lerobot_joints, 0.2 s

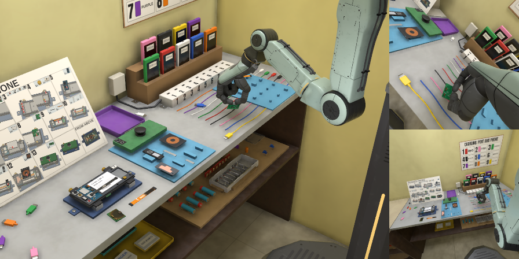R joints 18 -7 119 12 -87 -29, 458 -71 52, -16 -6 -99, 97 20 -17, 0, tips 22 44 129, 25 66 131, 8 54 76, -14 52 67. Torso joints 682. Camera -282 1248 874, 48 -70 -52, -82 -57 1
{"j1.pos": 18.4, "j2.pos": -7.5, "j3.pos": 119.3, "j4.pos": 12.0, "j5.pos": -87.0, "j6.pos": -28.6, "grip.pos": 0, "thumb_x.pos": 22.4, "thumb_y.pos": 43.6, "thumb_z.pos": 128.9, "index_x.pos": 25.5, "index_y.pos": 65.7, "index_z.pos": 130.7, "middle_x.pos": 8.3, "middle_y.pos": 54.2, "middle_z.pos": 76.1, "ring_x.pos": -13.5, "ring_y.pos": 52.0, "ring_z.pos": 67.4, "t1.pos": 681.7}

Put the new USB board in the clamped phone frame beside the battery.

{"j1.pos": 9.5, "j2.pos": -9.1, "j3.pos": 120.4, "j4.pos": 8.5, "j5.pos": -83.4, "j6.pos": -18.4, "grip.pos": 0, "thumb_x.pos": 22.9, "thumb_y.pos": 49.9, "thumb_z.pos": 125.6, "index_x.pos": 26.3, "index_y.pos": 59.7, "index_z.pos": 127.5, "middle_x.pos": 8.3, "middle_y.pos": 53.7, "middle_z.pos": 76.7, "ring_x.pos": -13.5, "ring_y.pos": 51.6, "ring_z.pos": 67.6, "t1.pos": 681.7}
